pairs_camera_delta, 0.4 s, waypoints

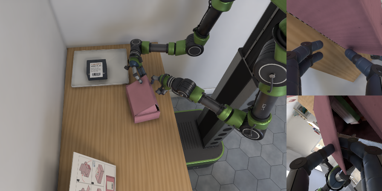R -10 -80 1204, 31 94 -13, 52 -5 85, 2, tips 0 -6 143, 12 12 145, -12 13 146. L 72 -53 1229, -43 16 89, -63 -76 -17, 39, tips 0 28 146, 12 -28 147, -12 -28 146. Base. Camera 1123, 4 -53 -85

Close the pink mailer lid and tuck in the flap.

R: position x=+0 y=+0 z=+0 rotation rx=+0.1 ry=+0.4 rz=-0.3 grip=-2 thumb thumb_x=+0 thumb_y=+12 thumb_z=-5 index index_x=+0 index_y=-1 index_z=+0 middle middle_x=+0 middle_y=-28 middle_z=-17 | L: position x=-3 y=+3 z=+1 rotation rx=-0.8 ry=+0.1 rz=-0.4 grip=-1 thumb thumb_x=+0 thumb_y=+0 thumb_z=+0 index index_x=+0 index_y=+0 index_z=+0 middle middle_x=+0 middle_y=+0 middle_z=+0
